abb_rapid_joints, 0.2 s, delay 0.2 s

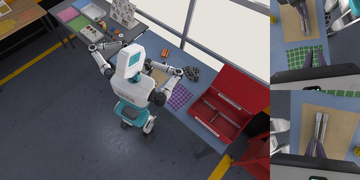R joints 81 6 -94 98 -99 87 15, 364 44 27, 0 0 -100, 97 -23 0, 13. L joints 107 69 -106 118 105 -80 -56, 382 262 119, -4 -20 -98, -97 23 -1, 18. Torso joints 351. Base. Camera -461 -442 1489, 37 32 -87, 53 -84 -8
T_ROB_R: MoveAbsJ [81.0,6.3,-93.5,97.9,-99.3,86.8,15.1], vmax, fine, tool0;
T_ROB_R: g_MoveTo 13.5;
T_ROB_L: MoveAbsJ [106.8,68.7,-106.4,117.6,104.8,-79.6,-56.5], vmax, fine, tool0;
T_ROB_L: g_MoveTo 18.4;
Set_torso [351.3];
Set_base [0.0,0.0,0.0];

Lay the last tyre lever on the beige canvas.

T_ROB_R: MoveAbsJ [80.6,6.3,-94.0,97.9,-99.8,86.3,15.2], vmax, fine, tool0;
T_ROB_R: g_MoveTo 0.0;
